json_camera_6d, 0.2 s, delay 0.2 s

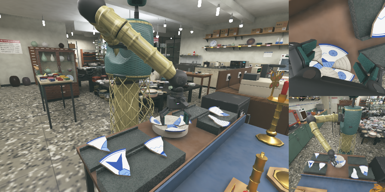R 155 140 704, -1 96 29, -100 1 -8, 112. Base. Camera 1213, 2 -96 -28
{"arm": {"position": [0.155, 0.140, 0.704], "rotation": [0.076, 0.289, -0.954, -0.997, 0.012, -0.076], "gripper": 0.112}, "base": [0.000, 0.000, 0.000]}

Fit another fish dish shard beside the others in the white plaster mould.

{"arm": {"position": [0.097, 0.117, 0.654], "rotation": [0.339, 0.310, -0.888, -0.940, 0.087, -0.329], "gripper": 0.112}, "base": [0.000, 0.000, 0.000]}
